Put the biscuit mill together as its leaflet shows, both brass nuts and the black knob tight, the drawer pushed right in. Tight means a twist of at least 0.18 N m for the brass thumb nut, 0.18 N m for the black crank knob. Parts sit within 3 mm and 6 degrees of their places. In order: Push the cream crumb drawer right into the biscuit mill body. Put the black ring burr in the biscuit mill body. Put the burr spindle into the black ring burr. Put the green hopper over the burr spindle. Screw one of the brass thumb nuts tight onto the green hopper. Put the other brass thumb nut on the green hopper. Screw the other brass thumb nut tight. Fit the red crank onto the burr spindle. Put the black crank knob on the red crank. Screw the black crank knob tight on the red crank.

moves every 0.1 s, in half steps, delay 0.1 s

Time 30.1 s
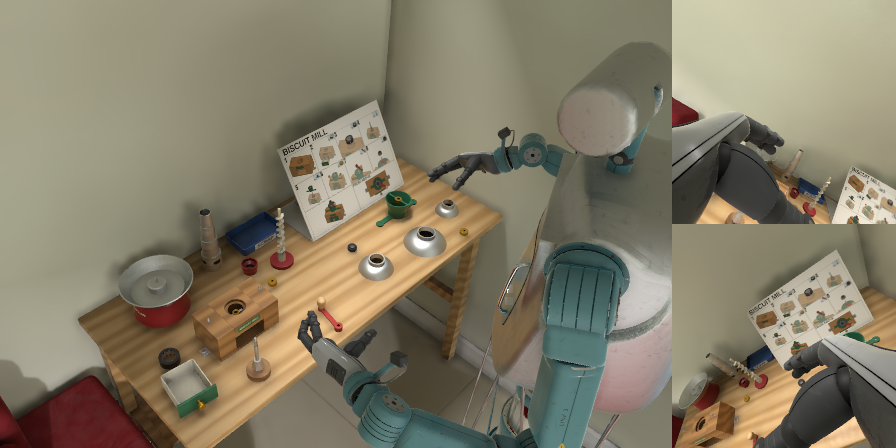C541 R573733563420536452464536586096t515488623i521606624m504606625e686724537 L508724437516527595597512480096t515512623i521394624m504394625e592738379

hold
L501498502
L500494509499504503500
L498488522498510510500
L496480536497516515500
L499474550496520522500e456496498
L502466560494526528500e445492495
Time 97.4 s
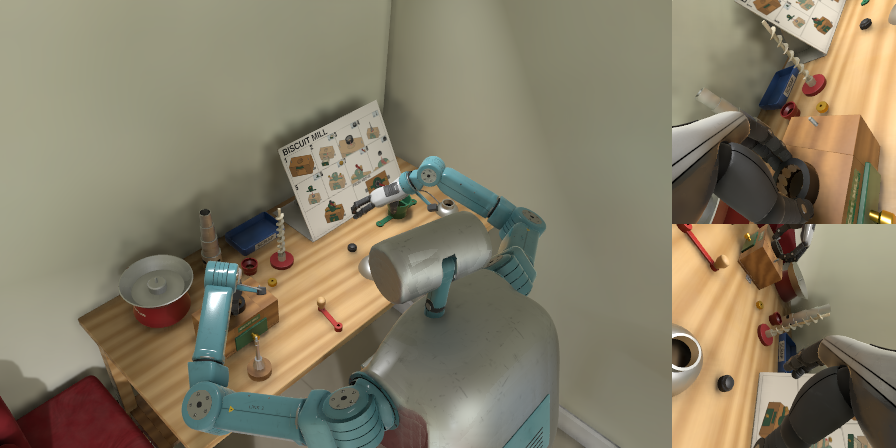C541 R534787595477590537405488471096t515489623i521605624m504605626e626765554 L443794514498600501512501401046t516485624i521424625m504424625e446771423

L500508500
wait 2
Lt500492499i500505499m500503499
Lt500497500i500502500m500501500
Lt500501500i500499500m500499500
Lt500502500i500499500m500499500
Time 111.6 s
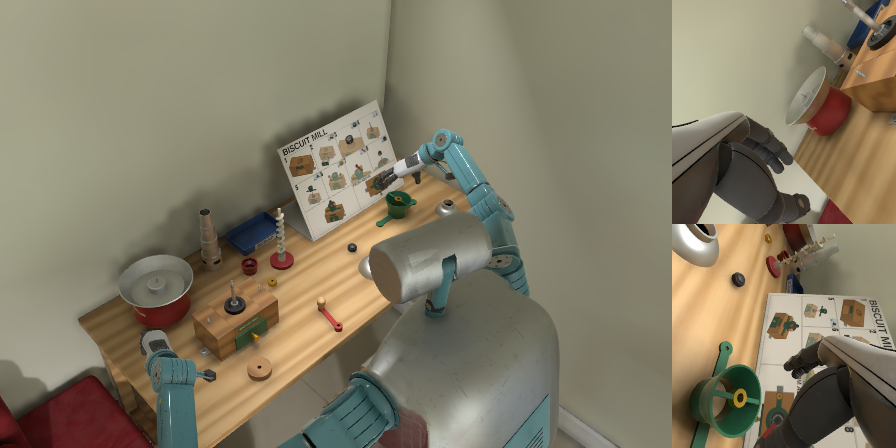C541 R555792637490591541402499478096t515489623i521605624m504606626e606759561 L405786462462590522536536414037t515479624i521427625m504427626e452762362

R499522494
R499540489502500499500
R498554488
R499562489
R500558496
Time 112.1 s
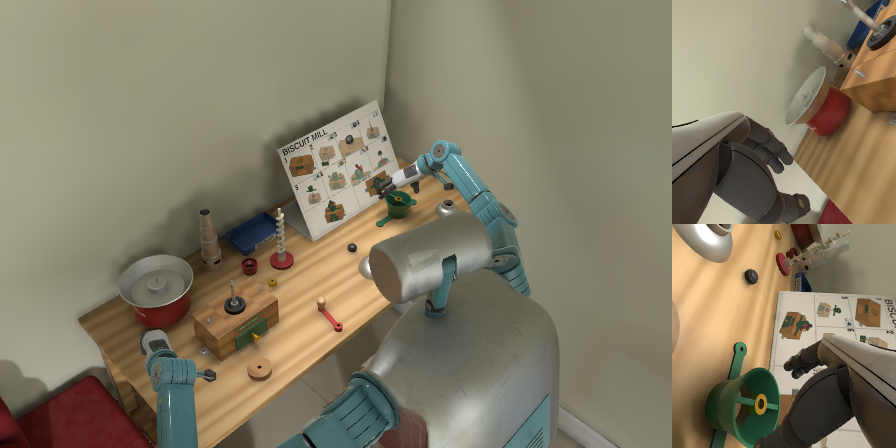C541 R555803635491591541402500478096t515489623i521605624m504606626e609766559 L405786462463590522536536414037t515479624i521427625m504427626e451762362

R499542498499500498500
R499524498
R500510500
R500504500
hold
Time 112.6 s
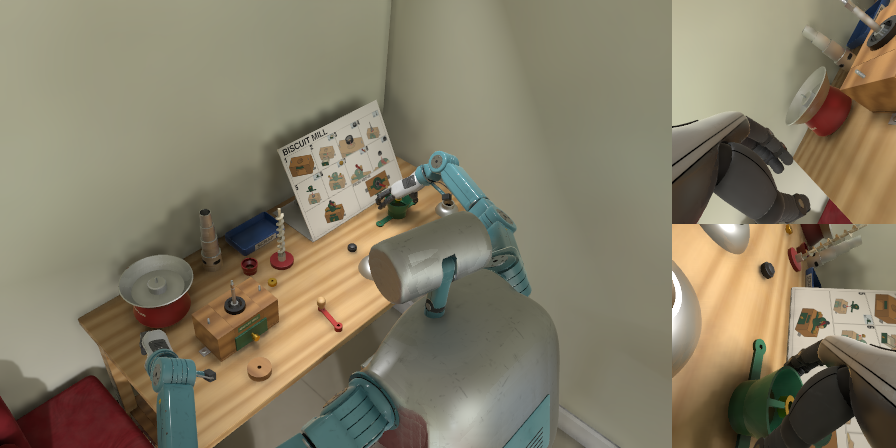C541 R555809635491591541402501478096t515489623i521605624m504606626e609768559 L405786462462590521536536414037t515479624i521427625m504427626e451762362

Rt500502501i500494501m500498500
Rt500504501i500492501m500496500
Rt500504501m500496500
Rt500501500i500495500m500495500
Rt500499500i500496500m500495500
Ri500496500m500495500
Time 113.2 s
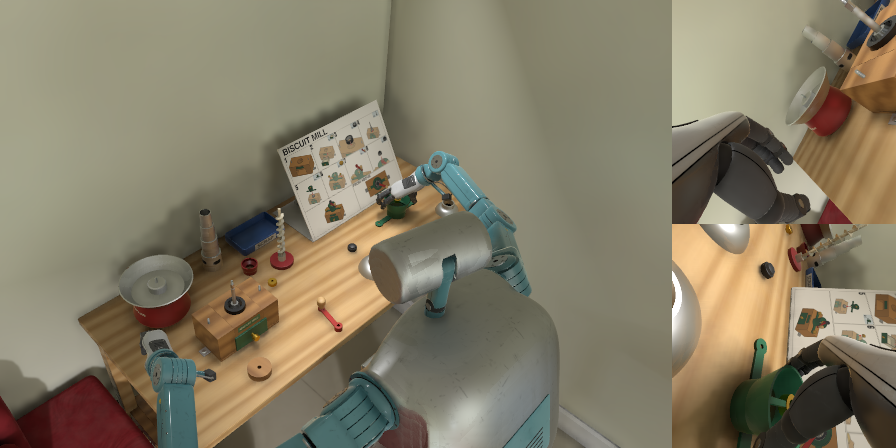C541 R555809635491591541402501478092t515491624i521596626m504601625e609768559 L405786462462590521536536414037t515479624i521427625m504427626e451762362

Ri500496500m500495500
Ri500496500m500495500
Ri500496500m500495500
Ri500496500m500495500
Ri500496500m500495500
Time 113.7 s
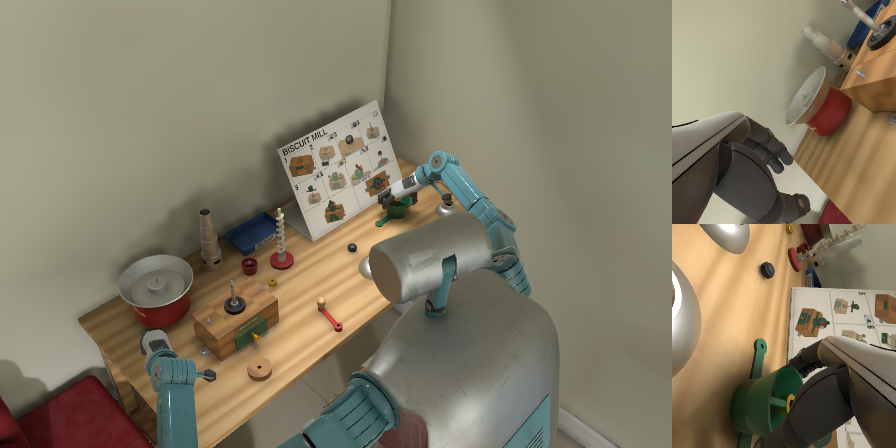C541 R555809635491591541402501478086t515490624i521590625m505593625e609768559 L405786462463590521536536414037t515479624i521427625m504427626e451762362

Ri501500500m500495500
Ri500501500m500495500
Ri500502500m500499500
Rt500507502i500496500
Rt500512503i500493500m500498500
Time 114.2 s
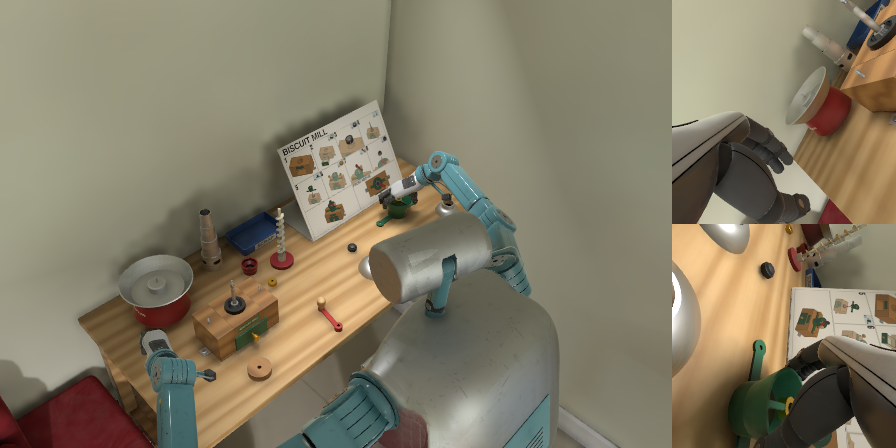C541 R555809635491591541402501478083t515490624i521589625m505588626e609768559 L405786462463590521536536414037t515479624i521427625m504427626e451762362

Rt500516503i500490500m500496499
Rm500494499
R500500500t500511502
R500492500t500508501i499491499m500493499
R500482500
R500464500e509482504
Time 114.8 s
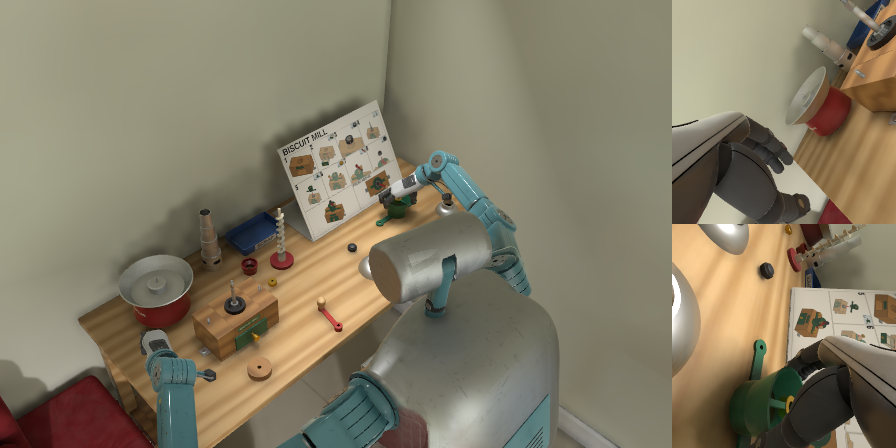C541 R555809635491591541402501478074t515496625i521585625m504587625e609768559 L405786462463590521536536414037t515479624i521427625m504427626e451762362

R500450500
R500452500t499509502i500494500m500496500
R500464500
R500480500
hold
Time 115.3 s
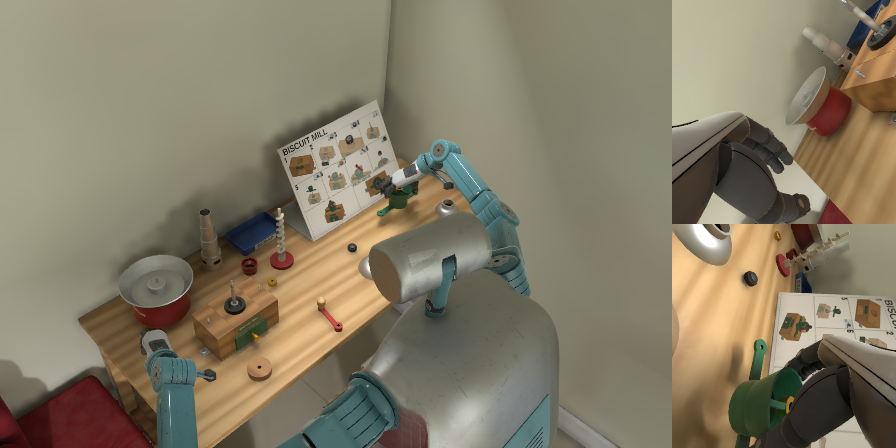C541 R555798635491591541402501478076t515495625i521585625m504588626e610763560 L405786462462590521536536414037t515479624i521427625m504427626e451762362

hold
hold
R498490496
R495476494
R489456488
R483440480
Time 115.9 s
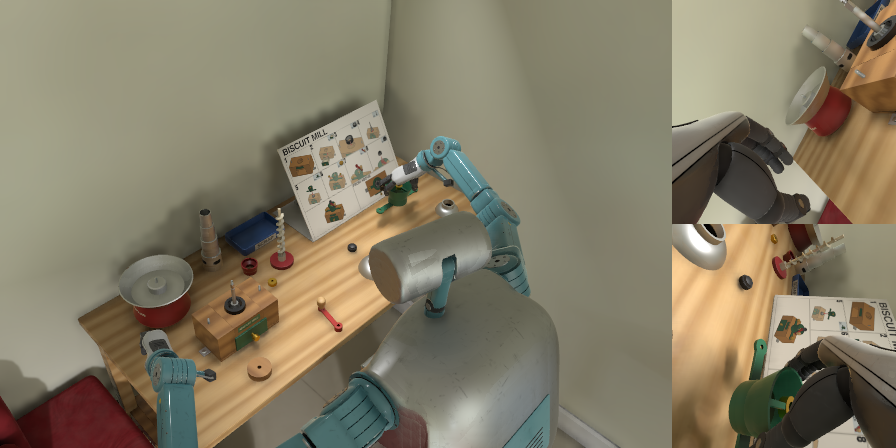C541 R554795634491591541402501478076t515495625i521585625m504588626e610762560 L405786462462590521536536414037t515479624i521427625m504427626e451762362

R474424468
R464416458
R455418449501498502500
R449424441
R443432435
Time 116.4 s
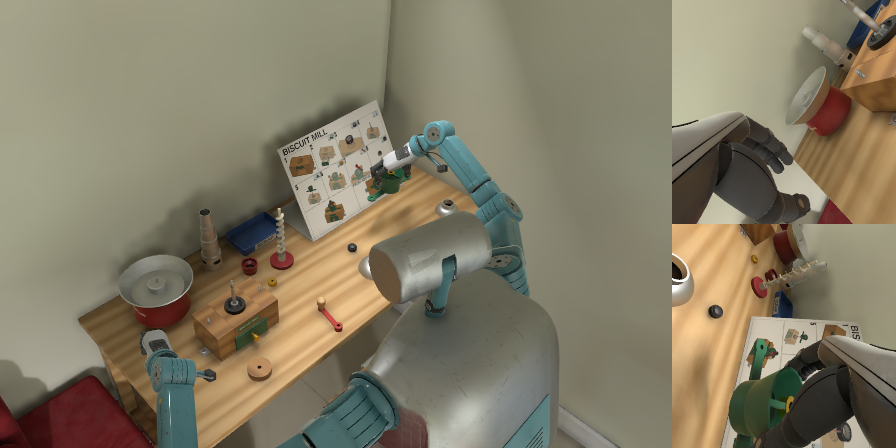C541 R545775624491590542403501477076t515495625i521585625m504588626e611758561 L405786462462590521536536414037t515479624i521427625m504427626e451762362

R439438431e482484505
R437446427e478484505
R435450424
R432458423
R429462422
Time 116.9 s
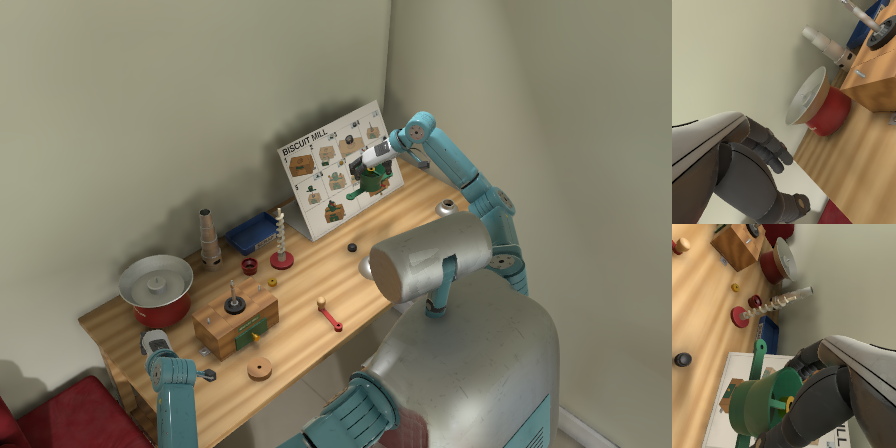C541 R526759603491590542403501477076t515495625i521585625m504588626e604754562 L405786462462590521536536414037t515479624i521427625m504427626e451762362

R429466420t499509501
R429470417
R428474418
R428478418t499509501i499491500m500493499
R427480417501498502500
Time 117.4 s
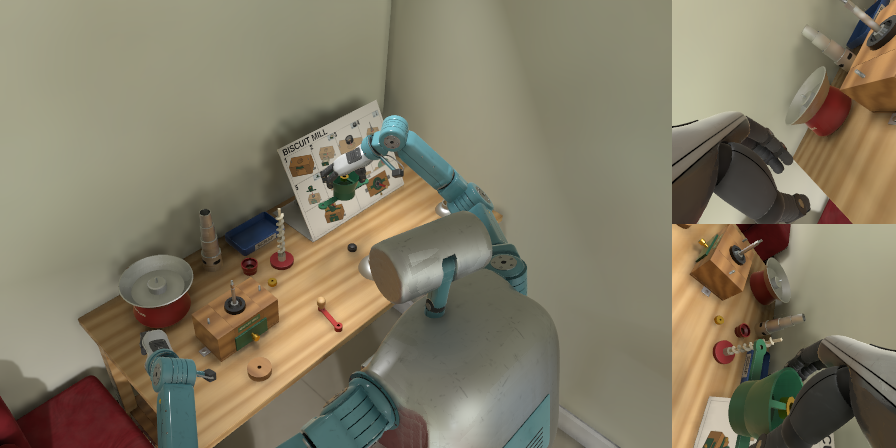C541 R509752584491590542403501477073t515497625i521584625m504587626e592752563 L405786462462590521536536414037t515479624i521427625m504427626e451762362

R428484416
R427486417
R427488417
R427492417
R427496417
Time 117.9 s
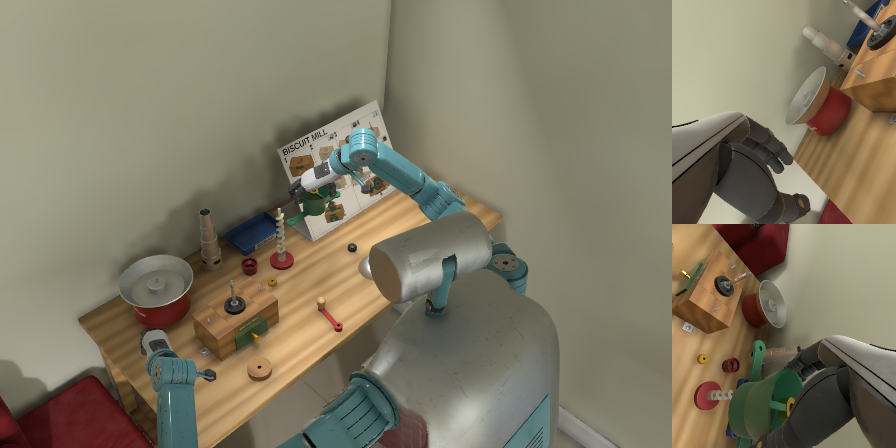C541 R487748560490590542403500477073t514497625i521583626m504586626e569748558 L405786462462590521536536414037t515479624i521427625m504427626e451762362

R427496417
R426500415e433478463
R426502415503500501500e435480458
R427506417
R428510416
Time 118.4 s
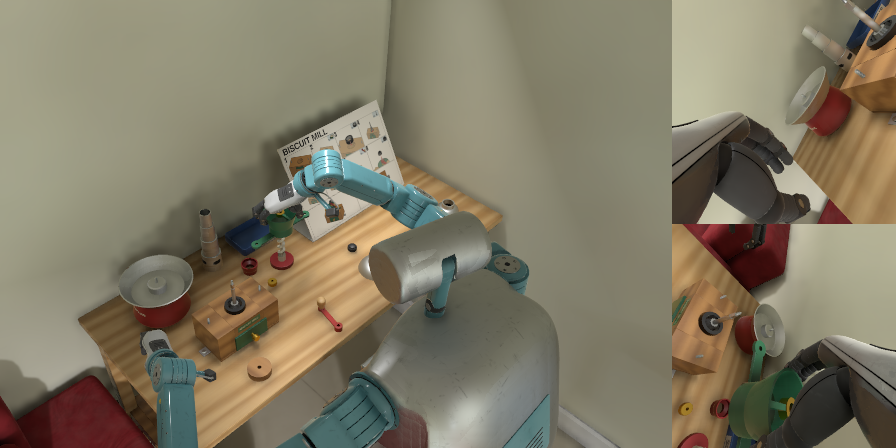C541 R469749540491590543403501477073t514497625i521583626m504586626e554744549 L405786462462590521536535414037t515479624i521427625m504427626e451762362

R429514417
R430522419t501509501
R431530421e451488442
R441540431e467484454 Le499494498
R451548446e478484466
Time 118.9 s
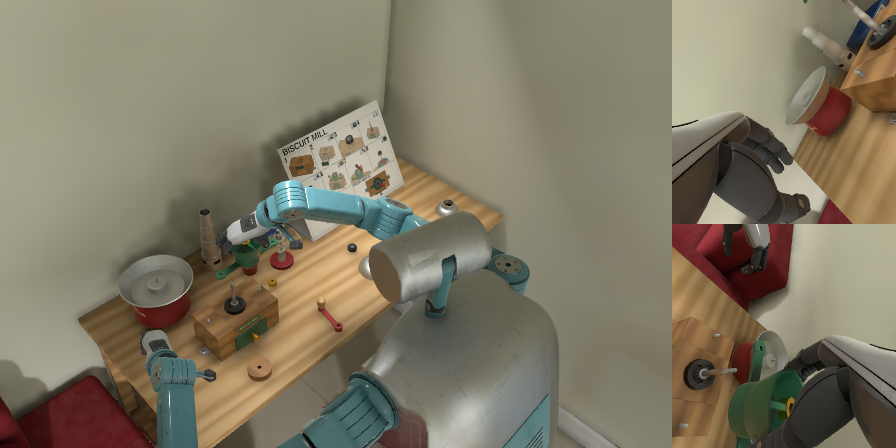C541 R450755519491590543403501477072t515498625i521583626m504586626e537741534 L405786462463590521536535414037t515479624i521427625m504427626e451762362

R467558463e488492481
R479564477e497498495
R490560489e503502505
R496548497e505500509
R500534500e505498509
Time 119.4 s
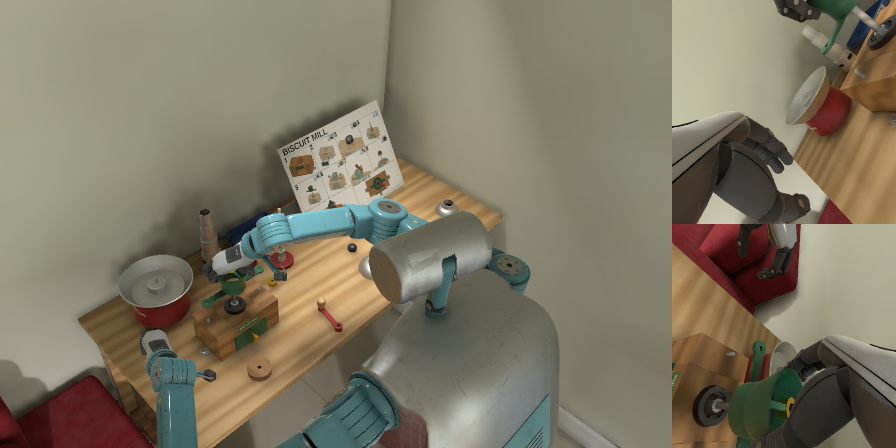C541 R443771512490590543403501477071t515498625i521583626m504586626e534739530 L405786462463590521536536414037t515479624i521427625m504427626e451761362

R500520500e505496506
hold
R501502502
Rt499508501i500492499 L500502500
hold
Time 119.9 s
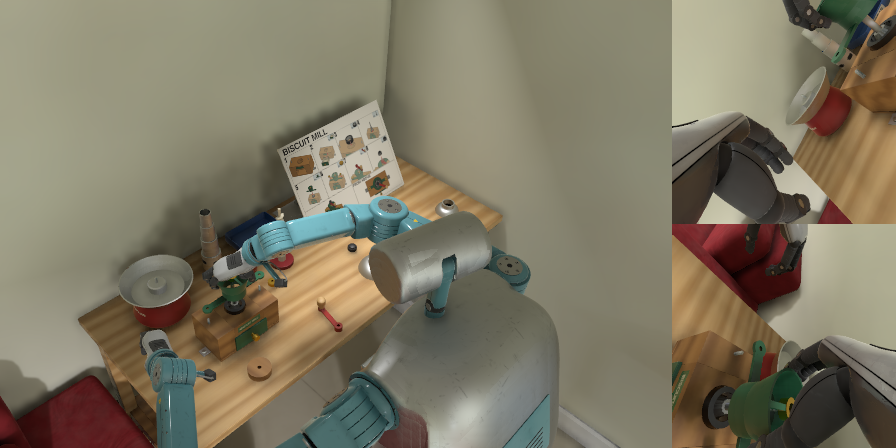C541 R443774512490590543403500477071t515498625i521583626m504586626e535739530 L405786462462590521536536414037t515479624i521427625m504427626e451761362

hold
R500500500
R500502500e500492500
R498504501498500501500e504488503
R498504501497500504500e505490506
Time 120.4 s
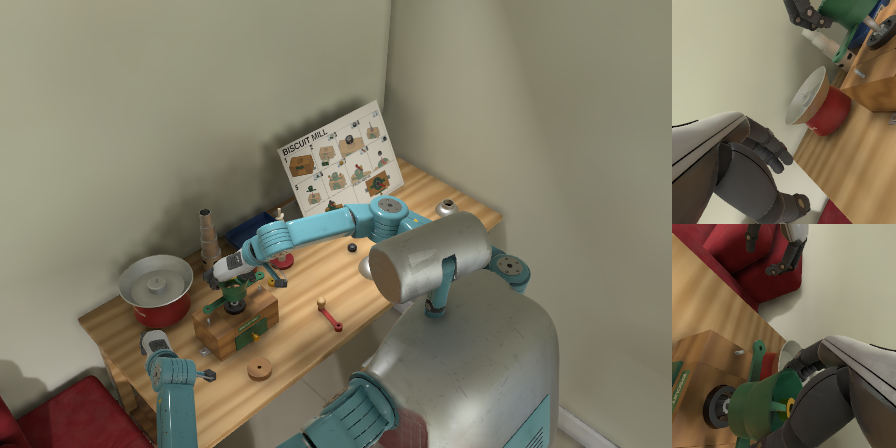C541 R443774512490590543403500477071t515497625i521582625m504586625e535738530 L405786462463590521536536414037t515479624i521427625m504427626e451761362

R498508501
R498510501
R498514501
R500514500
R502518499
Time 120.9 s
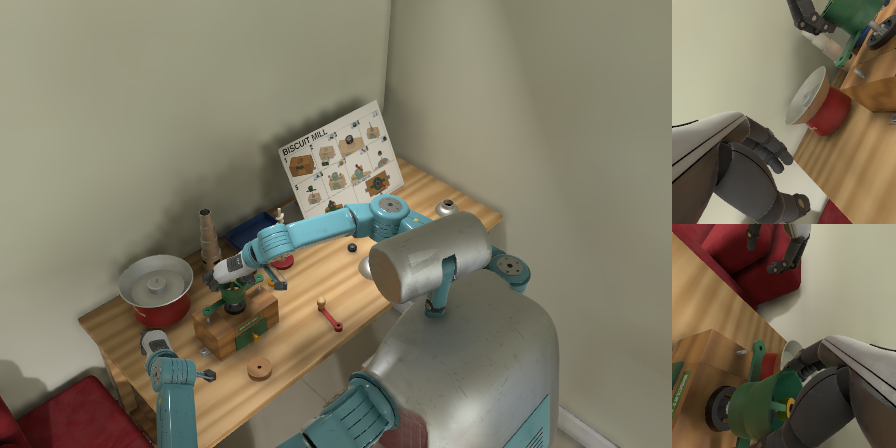C541 R443777513489590542403499477071t515497625i521582625m504586625e536739531 L405786462463590521536536414037t515479624i521427625m504427626e451761362

R500522500
R500526500
R500526500
R502526499
R500524500
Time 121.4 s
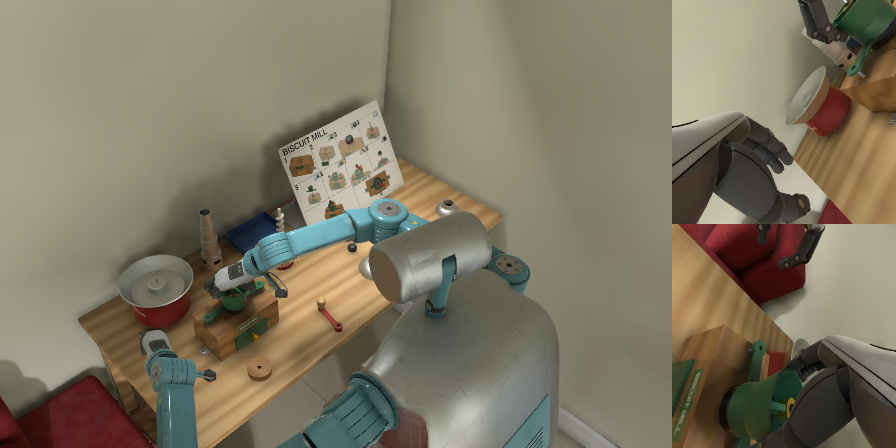C541 R443784512489590542403498477071t515497625i521582625m504586625e536743532 L405786462463590521536536414037t515479624i521427625m504427626e451761362

R500518500
R500512500
hold
R500502500
hold
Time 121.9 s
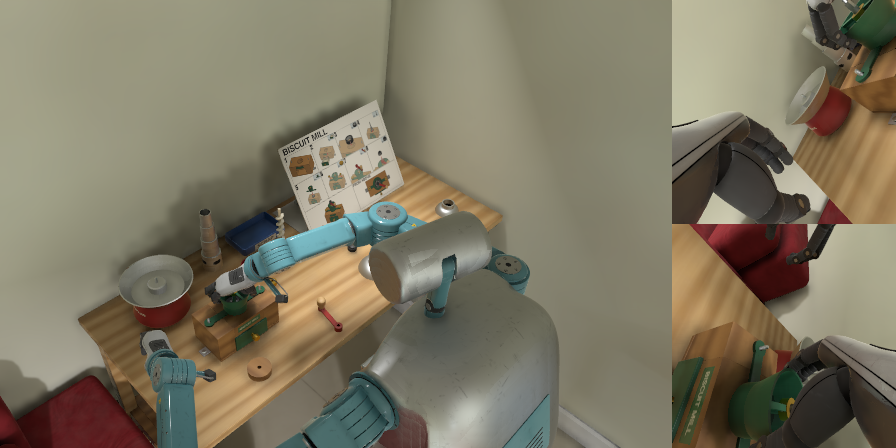C541 R443787513489590542403499477071t515498625i521582625m504586625e536744532 L405786462463590521536536414037t515479624i521427625m504427626e451761362

hold
Rt500507501i499495500m501496500
Rt500502501i500498500m500499500
Rt500499500i500501500m500501500
Rt500499500i500501500m500501500
Rt500499500i500502500m500502500
Rt500498500i500502500m500502500
Rt500495500i500507500m500507500
Rt501493499i500517500m500515500
Ri500518499m500516500
hold
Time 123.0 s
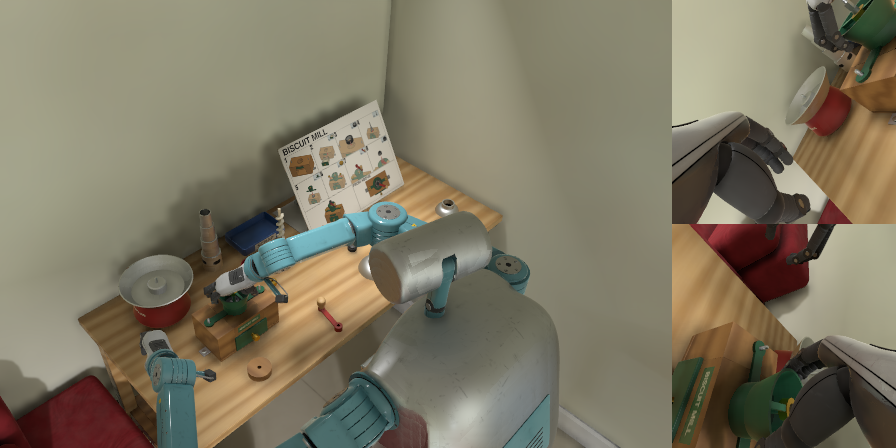C541 R443787513489590542403499477095t515488623i521598626m504598626e536744532 L405786462463590521536536414037t515479624i521427625m504427626e451761362

Rm500504499
Rt500501500
hold
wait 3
L501498502
L497492508
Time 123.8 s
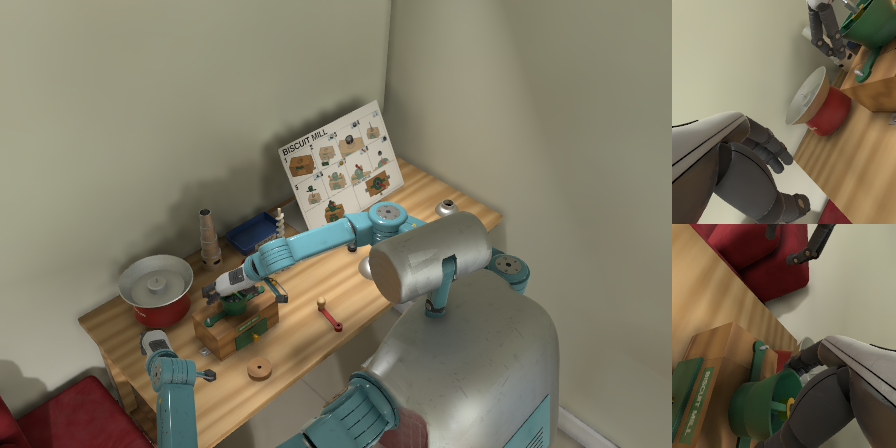C541 R443787513489590542403499477096t515488623i521605625m504605625e536744532 L405786462463590521536536414037t515479624i521427625m504427626e451761362

L494482519
L493466538502500499500
L494452557504500498500
R500492500 L498442578505502497500
R500482500 L506438592507504496500
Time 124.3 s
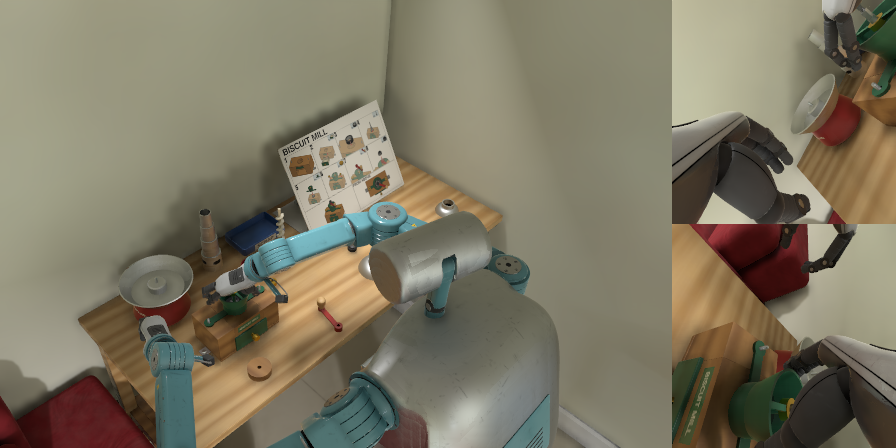C541 R443787512489590542403499477096t515488623i521605625m504605625e536744532 L404778472464590523537537414037t515479624i521427625m504427626e446767376

R501468502 L515444605508504498500
R505452504e505470504 L524452610510504497500
R514436513498498501500e513462516 L535464613512504496500
R526428524497498504500t500508502i500496501m500497500e525460530 L542472614511504494500
R544430540496498505500t500514502i500491501m500491500e544470549 L547482615506504495500
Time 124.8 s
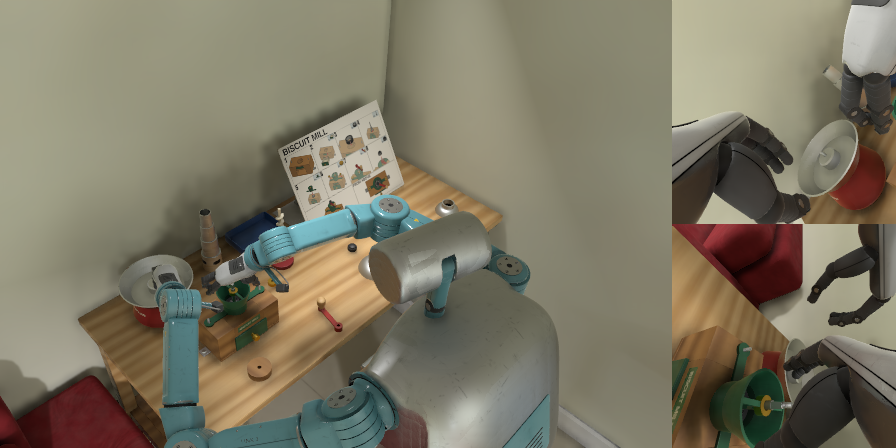C541 R444775514488590541403498476096t515488623i521605625m504605625e539736535 L410765500469590531535542416037t515479624i521427625m504427626e442769406

R561440556493498508500t500516501i500487500m500487500e565482567 L551490613503504492500
R576452571490498512500t500512500i500489500m500487500 L556502611499504489500
R586464581487496514500t500510499i500490499m500488500 L561510608494504489500
R593476587485496515500t500512500i500488500m500488500 L565520606489504488500
R594486588486496516500t500514500i500488500m500488500 L568530602485502485500
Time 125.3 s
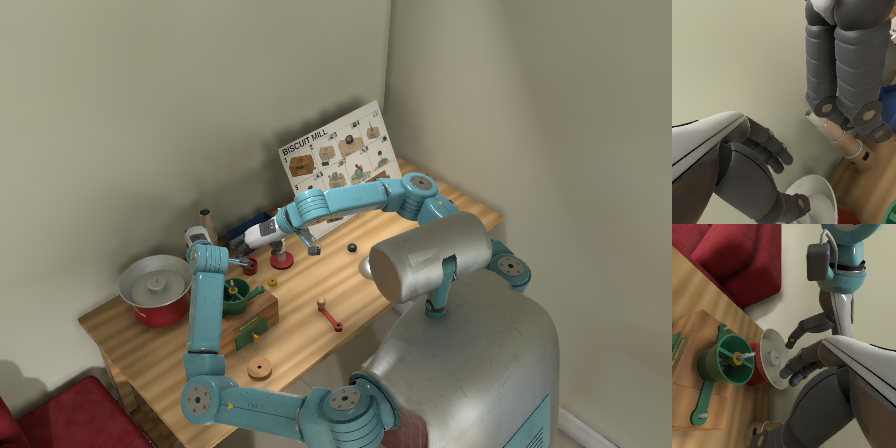C541 R460762528479591535404487475067t515507624i521589625m504589625e557735551 L424764527477592532535538415037t515479624i521427625m504427626e447766428

R594494588486496516500i500488500m500488500e633530554 L570542594481502485500
R594498588487496514500t500503500i500495500m500495500e633526538 L572554584478502484500
R594502588491496509500t500502500i500496500m500495500e628522523 L572566573478502484500
R593504587495498507500t500500499m500499500e617518511 L570576560478502484500
R592512585499500503500t500505499i500496499m500498499e607514502 L565590542482502487500e545494546
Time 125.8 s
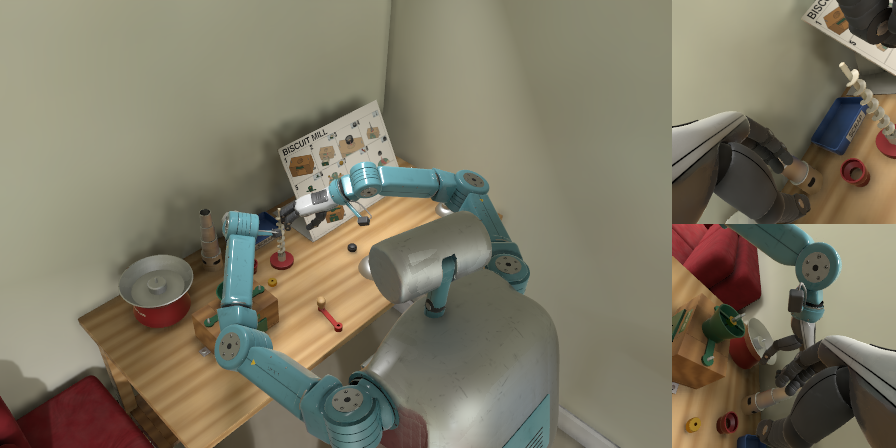C541 R485760551465590524408472473041t515519624i521575625m504575625e591743563 L443777550491599515537517409037t515479624i521427625m504427626e461760453

R590516586502500499500t500499500i500499500m499500500 L560594527485502490500e527496526
R588520585506502495500t500504500i500497500m500498500 L549588511489500492500e513502511
R587526583509504491500t500499501i500501501m500499501 L539576502493500495500e504508503
R585534580510504488500t500503500i500499500m500499500 L526556498496500497500e498508496
R584542578510504485500t500499500i500501500 L515536494e493504495
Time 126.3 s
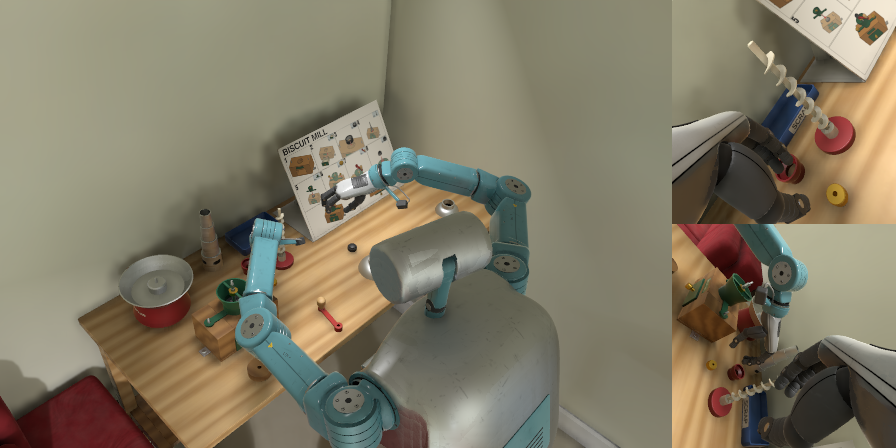C541 R509764573466590527407474473035t516522624i521571625m504573625e616745561 L458800555499600501537501407037t515479624i521427625m504427626e468759460

R578554572510504488500 L506516495499500498500
R569564566508504489500 L501506497
R556564554507502492500
R544558540506502495500
R526544524504502495500
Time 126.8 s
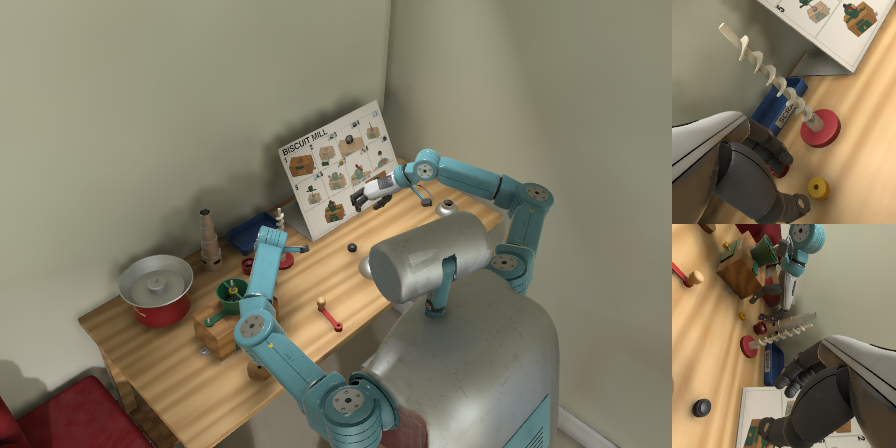C541 R530780592476590536405485474036t515521624i521572625m504573625e630748556 L460805554500600500537500407037t515479624i521427625m504427626e467760459

R514530513
R505516506
hold
hold
hold
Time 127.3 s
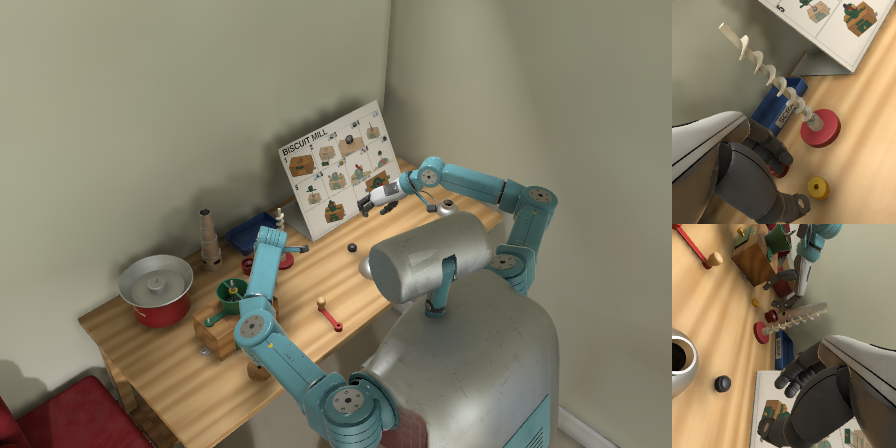C541 R534786595478590537404487475036t515521624i521572625m504573625e631748555 L460805554501600500537500407037t515479624i521427625m504427626e467760459

L504508503
L506516503e504498503
L508530503498500501500e504498503
L508540503e505502504
L506544503e507504505
L504540503e506502503
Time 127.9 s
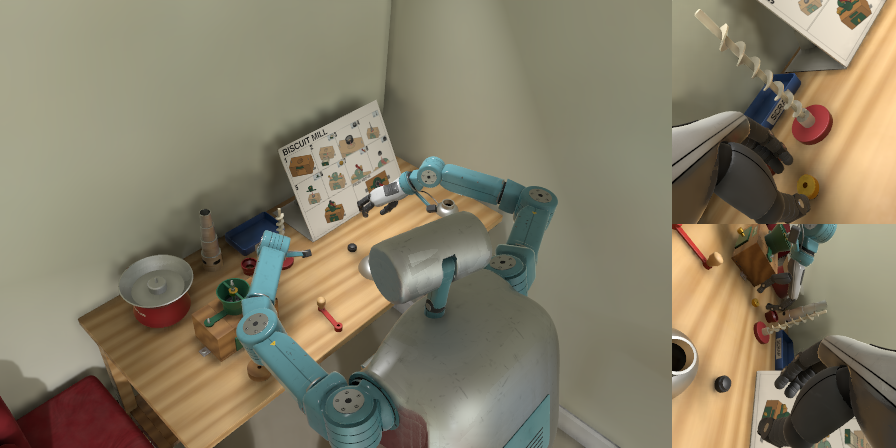C541 R533786595478590537404487475036t515521624i521572625m504573625e631748555 L462810555500600499537499407037t515479624i521427625m504427626e468760460

L503528501e504500503
L503518501e503500501
hold
L500502500
hold
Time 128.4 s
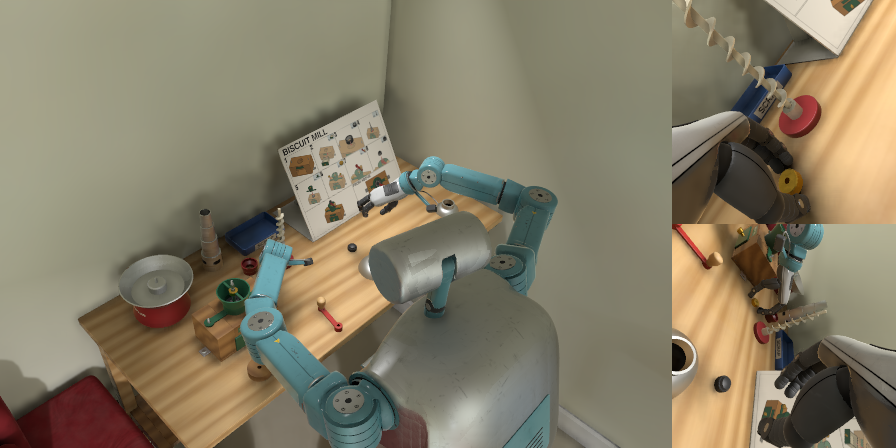C541 R533786595478590537404487475036t515521624i521572625m504573625e631748555 L463817555500600500537500407037t515479624i521427625m504427626e470760460

Lt500494500i500504500m500506500
hold
Lt500494500i500504500m500506500
Lt500495500i500504500m500506500
Lt500496500i500504500m500506500
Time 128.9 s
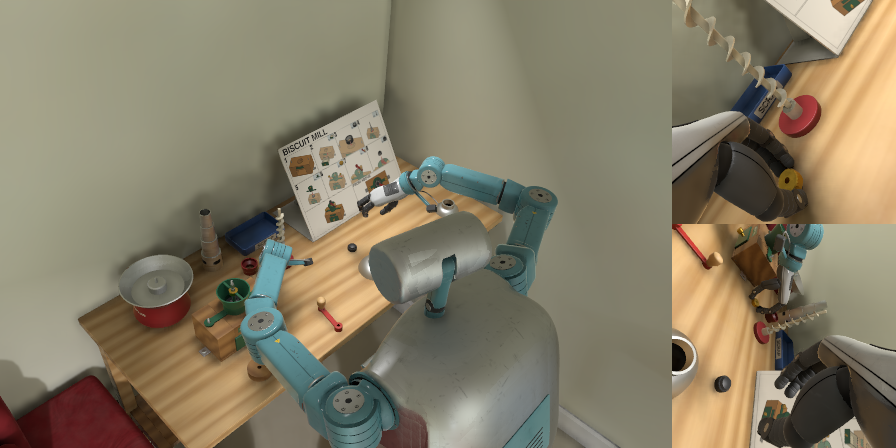C541 R533786595478590537404487475036t515521624i521572625m504573625e631748555 L463817555500600500537499407025t515473624i521432625m504434626e470760460

Lt500496500i500504500m500506500
Lt500501500i500504500m500501499
Li500504500
Li500504500
Lt500496499i501500500m500502500
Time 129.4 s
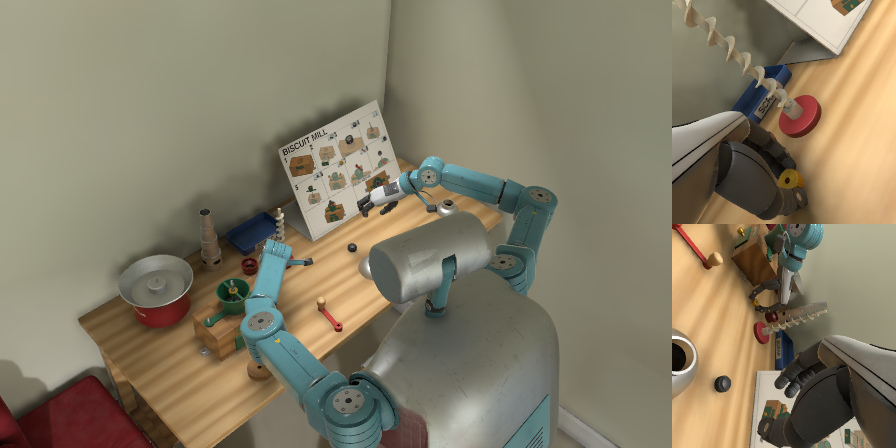C541 R533786595478590537404487475036t515521624i521572625m504573625e631748555 L463817555500600500537500407022t515473625i521437625m504436625e470760460

Lt501490498i500502499m500503499
Lt501487497i500504498m500504499
L500496500t501490498
L500490500t500492498
L500474500
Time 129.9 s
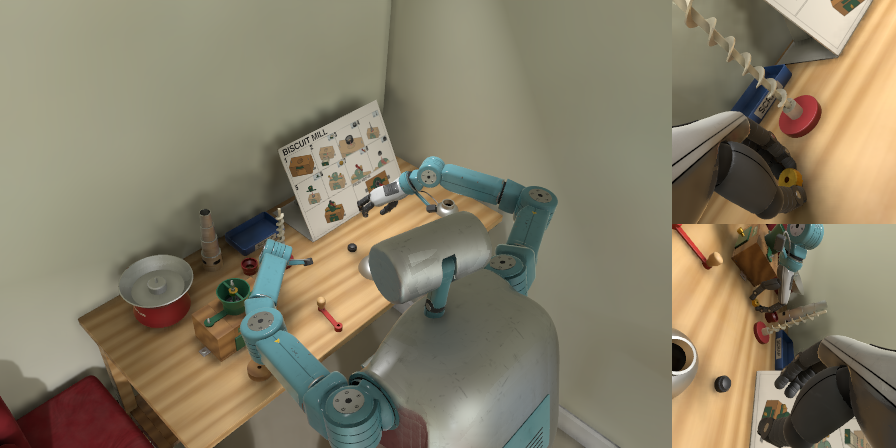C541 R533786595478590537404487475036t515521624i521572625m504573625e631748555 L463817555500600499537499407019t516471624i521437625m504437626e470760460

L500456500
L500450500
L500458500
L500474500
hold
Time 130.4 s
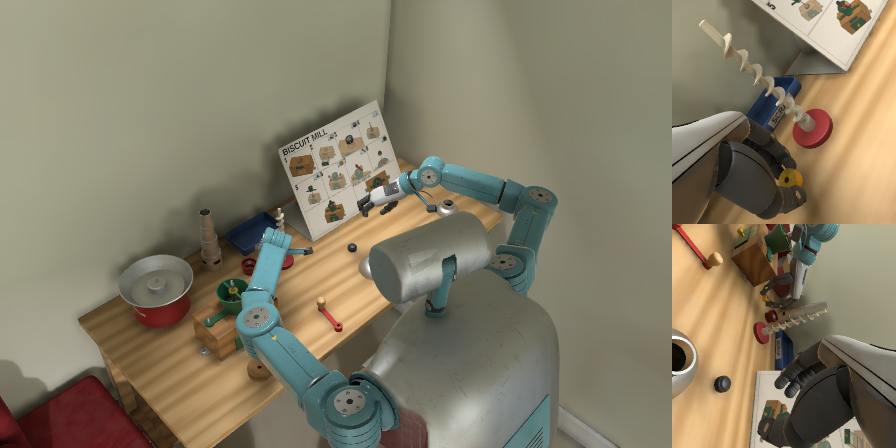C541 R533786595478590537404487475036t515521624i521572625m504573625e631748555 L463807555500600500537500407019t515471624i521437625m504437626e468756460

hold
L500500500
hold
L500498500
L499490498
L498476496
L497456495500496500500
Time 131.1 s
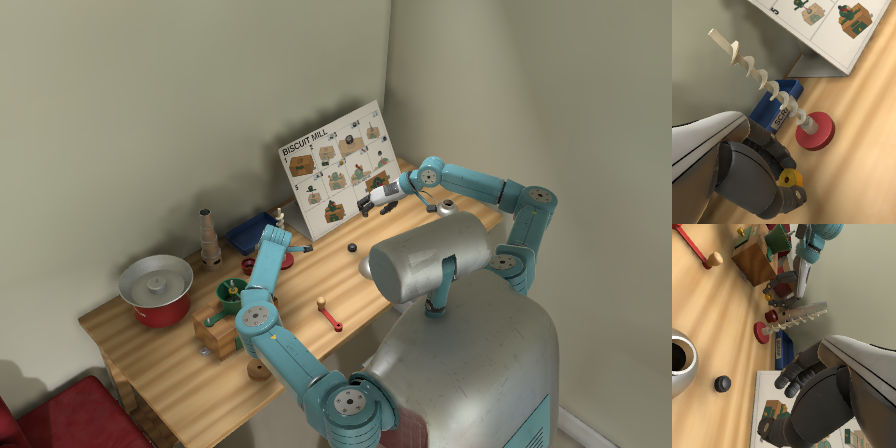C541 R533786595478590537404487475036t515521624i521572625m504573625e631748555 L462804555500600500537500407019t515471624i521437625m504437626e467754460

L495438491500492500500
L493418486500488500500e484452491
L486406478500484500500e482444487
L482400471500480500500m500505498e482444482
L479402464500476500500e481448481
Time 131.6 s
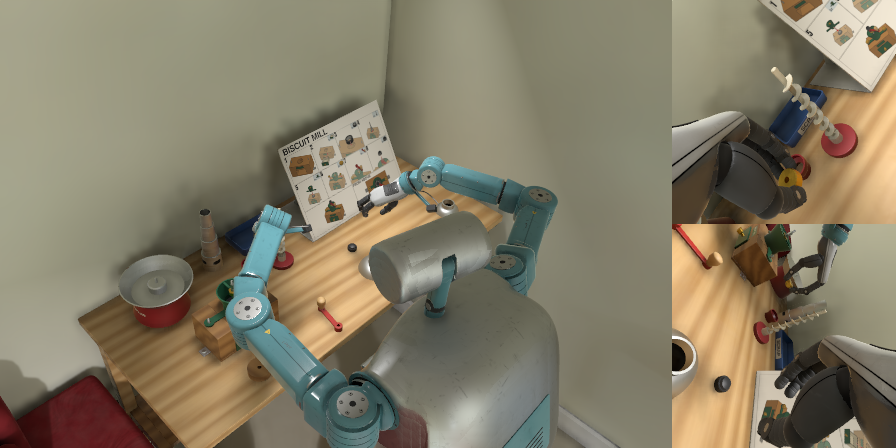C541 R533786595478590537404487475036t515521624i521572625m504573625e631748555 L460782550500600500548500413019t515471624i521437625m504437625e462743457

L473410453498474501500e478450475
R500500500 L467416445500472500500t500490498i499505499e474454464
L462424436500472500500t501489497i499506498m501505498
L457436428500472500500t501488497m501506498
L454454420500472500500
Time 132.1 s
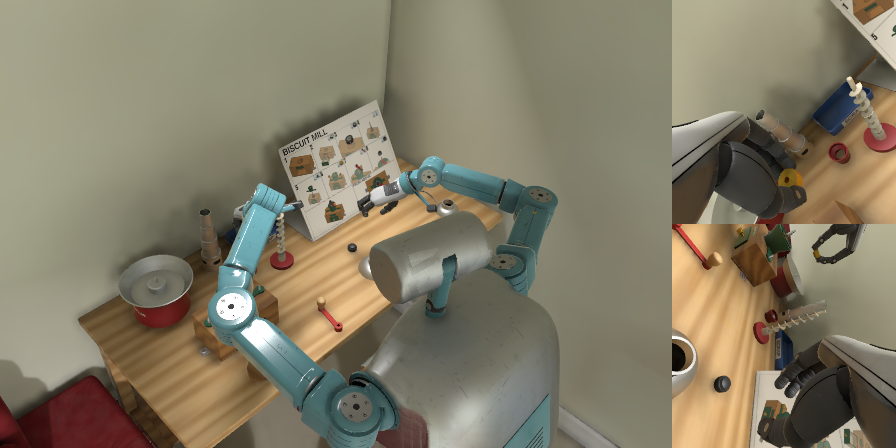C541 R533786594478590537404487475036t515521624i521572625m504573625e631748555 L452762537499600501567501426019t515471624i521437625m504437625e457733450

L449468416499472498500
L447488413497472499500
L447506413497474499500e465500433
L449530416500478500500
L453548423500480500500
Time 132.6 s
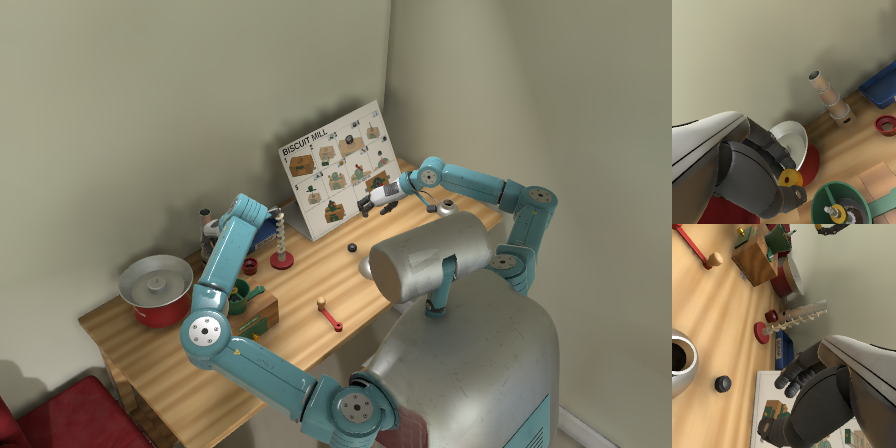C541 R533786595478590537404487475036t515521624i521572625m504573625e631748555 L438758515500600501583501444018t516471624i521437625m504437625e447730433

L462566436497484499500t500492498i500504499m500504498
L470576452497488499500
L481582467
L486580478500496500500e491534471
L494568489
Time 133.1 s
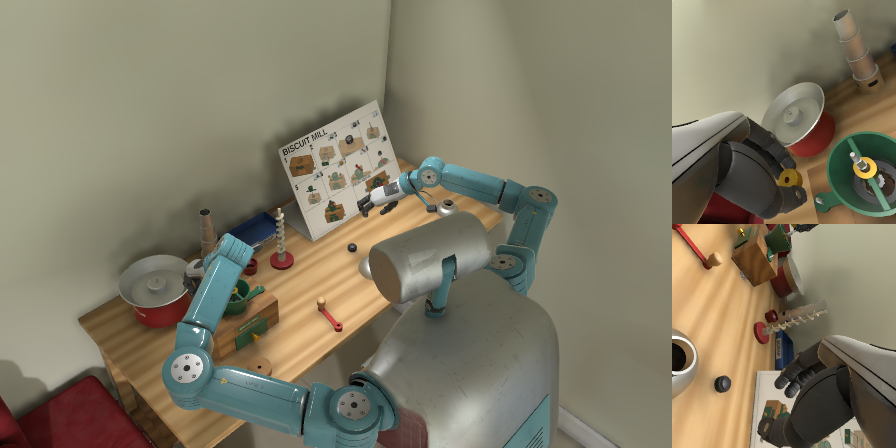C541 R533786595478590537404487475036t515521624i521572625m504573625e631748555 L429779501500600500589501454019t516471624i521437625m504437625e440742418

L498552496
L499534498
L500522500
L500510500
hold
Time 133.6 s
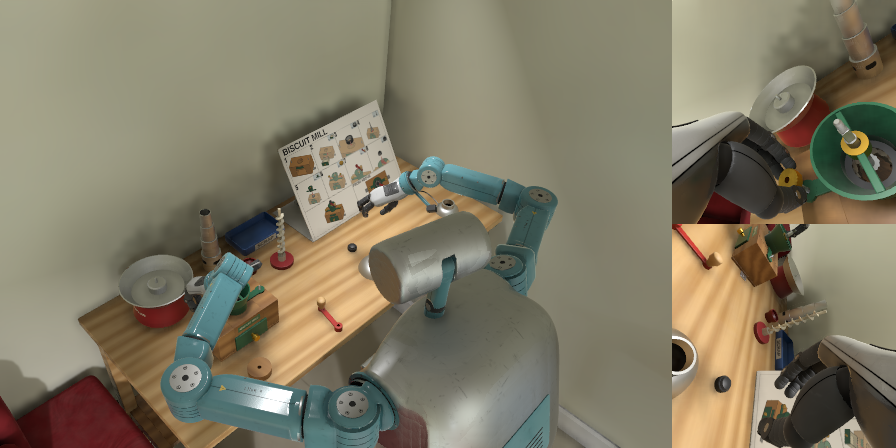C541 R533786595478590537404487475036t515521624i521572625m504573625e631748555 L429788501500600501589501454019t516471624i521437625m504437625e440746416

hold
L500500500
L500502500
L500504500502500499500
L500504500503500496500
L500506500
L500508500502500499500
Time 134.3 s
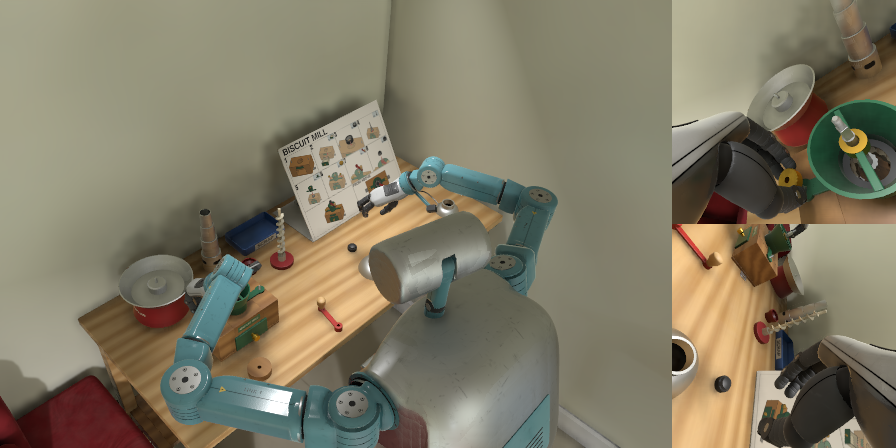C541 R533786595478590537404487475036t515521624i521572625m504573625e631748555 L429789501501600502589500454019t516471624i521437625m504437625e440747416

L500510500502500499500
L499510498t499492498m500505498
L499508498
L500506500
hold
